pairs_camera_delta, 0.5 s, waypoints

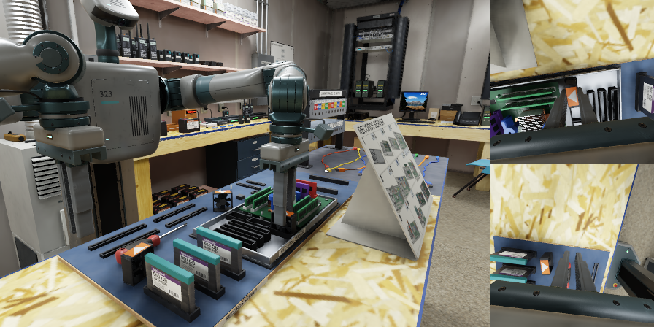R -269 103 476, 0 97 25, -81 -15 57, 13. L 84 116 634, 0 97 24, -59 19 -79, 22. Camera 325, 0 -97 -24

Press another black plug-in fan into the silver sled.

R: position x=+75 y=+5 z=+0 rotation rx=-0.2 ry=-8.8 rz=-2.6 grip=+20 | L: position x=+1 y=-9 z=-2 rotation rx=+0.1 ry=+0.2 rz=-0.1 grip=+11
